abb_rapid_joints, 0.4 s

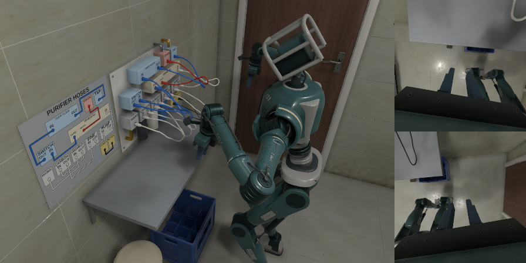R joints 125 92 -98 135 103 -102 36, 300 -346 1054, 17 2 -99, 15 -99 1, 28. L joints 138 96 -112 136 100 -101 34, 302 353 1046, 20 -3 -98, -14 -99 0, 28. Torso joints 375. Base. Camera -32 1199 1763, 32 -77 -56, -92 -39 1
T_ROB_R: MoveAbsJ [125.2,92.1,-98.2,135.1,102.6,-102.3,35.9], vmax, fine, tool0;
T_ROB_R: g_MoveTo 27.8;
T_ROB_L: MoveAbsJ [138.3,95.7,-111.7,135.8,99.8,-101.5,34.2], vmax, fine, tool0;
T_ROB_L: g_MoveTo 27.9;
Set_torso [374.7];
Set_base [0.0,0.0,0.0];

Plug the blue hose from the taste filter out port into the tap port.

Stop;
